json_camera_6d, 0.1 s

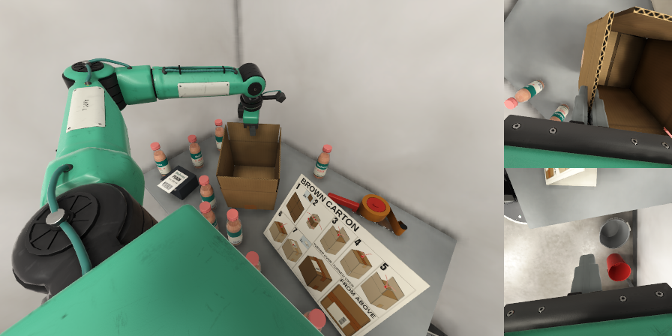R 483 258 333, 1 69 72, 70 -52 49, 0. L 3 -133 774, 3 54 84, -8 84 -54, 3. Base. Head 44 46. Camera 800, 0 -70 -72
{"right": {"position": [0.483, 0.258, 0.333], "rotation": [-0.717, -0.501, 0.485, 0.697, -0.520, 0.493], "gripper": 0.000}, "left": {"position": [0.003, -0.133, 0.774], "rotation": [0.996, 0.050, -0.072, -0.081, 0.838, -0.540], "gripper": 0.003}, "base": [0.000, 0.000, 0.000], "head": [0.766, 0.797]}

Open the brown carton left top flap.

{"right": {"position": [0.484, 0.258, 0.333], "rotation": [-0.716, -0.502, 0.484, 0.698, -0.520, 0.493], "gripper": 0.000}, "left": {"position": [0.007, -0.140, 0.807], "rotation": [0.996, 0.051, -0.069, -0.083, 0.791, -0.606], "gripper": 0.000}, "base": [0.000, 0.000, 0.000], "head": [0.764, 0.797]}
